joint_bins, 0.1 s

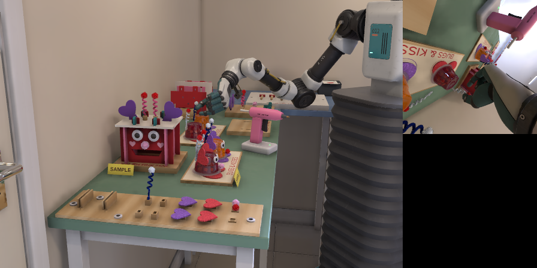R joints 11 33 114 50 -62 -108, 559 -319 113, 90 -21 -39, 5 92 -38, 10, tips 15 29 125, 16 64 126, 7 43 74, -9 40 66, -21 39 60. Torso joints 360. Base. Camera 1199 1022 434, -42 -87 -27, -90 43 0

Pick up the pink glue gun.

133 134 128 138 122 154 29 128 128 128 128 128 128 128 128 128 128 128 128 128 128 128 128 128 128 128
